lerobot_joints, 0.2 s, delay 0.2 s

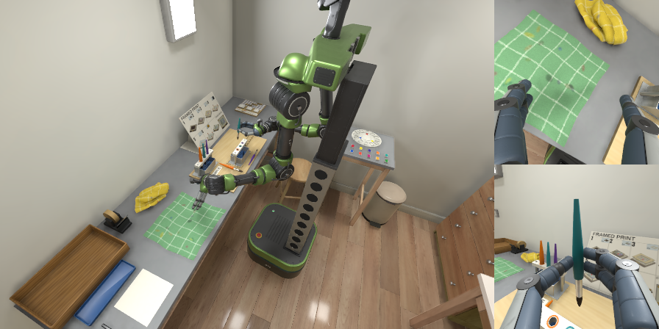R joints -3 -26 109 89 -68 -16, 441 -33 1053, 85 53 7, 51 -84 16, 11, tips 0 -12 145, 12 17 146, -12 16 146. L joints 56 -10 112 55 -94 66, 399 461 951, 47 16 -87, 54 -83 14, 126, tips 0 75 145, 12 -74 147, -12 -74 147. Torso joints 735. Base. Camera -166 1011 1906, 33 -64 -69, -87 -50 4
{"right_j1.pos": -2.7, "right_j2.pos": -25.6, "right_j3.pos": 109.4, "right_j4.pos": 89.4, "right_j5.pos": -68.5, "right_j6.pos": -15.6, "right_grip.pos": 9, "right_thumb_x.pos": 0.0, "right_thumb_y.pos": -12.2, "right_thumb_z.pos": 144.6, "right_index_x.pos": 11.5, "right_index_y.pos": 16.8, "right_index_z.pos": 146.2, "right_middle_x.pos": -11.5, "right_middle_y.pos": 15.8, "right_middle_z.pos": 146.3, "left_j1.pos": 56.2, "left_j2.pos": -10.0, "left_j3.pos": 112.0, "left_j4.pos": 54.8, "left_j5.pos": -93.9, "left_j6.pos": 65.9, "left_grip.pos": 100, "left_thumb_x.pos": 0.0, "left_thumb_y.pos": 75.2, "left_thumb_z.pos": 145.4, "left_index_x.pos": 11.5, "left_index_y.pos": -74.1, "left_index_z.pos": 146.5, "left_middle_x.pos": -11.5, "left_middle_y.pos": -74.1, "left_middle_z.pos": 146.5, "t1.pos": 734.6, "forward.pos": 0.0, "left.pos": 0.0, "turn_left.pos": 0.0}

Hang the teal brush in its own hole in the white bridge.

{"right_j1.pos": -6.8, "right_j2.pos": -28.7, "right_j3.pos": 108.2, "right_j4.pos": 96.0, "right_j5.pos": -60.5, "right_j6.pos": -12.1, "right_grip.pos": 0, "right_thumb_x.pos": 0.0, "right_thumb_y.pos": -1.3, "right_thumb_z.pos": 140.4, "right_index_x.pos": 11.5, "right_index_y.pos": 7.6, "right_index_z.pos": 143.0, "right_middle_x.pos": -11.5, "right_middle_y.pos": 4.9, "right_middle_z.pos": 142.3, "left_j1.pos": 56.2, "left_j2.pos": -10.0, "left_j3.pos": 112.0, "left_j4.pos": 54.8, "left_j5.pos": -93.9, "left_j6.pos": 65.9, "left_grip.pos": 100, "left_thumb_x.pos": 0.0, "left_thumb_y.pos": 75.2, "left_thumb_z.pos": 145.4, "left_index_x.pos": 11.5, "left_index_y.pos": -74.1, "left_index_z.pos": 146.5, "left_middle_x.pos": -11.5, "left_middle_y.pos": -74.1, "left_middle_z.pos": 146.5, "t1.pos": 734.6, "forward.pos": 0.0, "left.pos": 0.0, "turn_left.pos": 0.0}
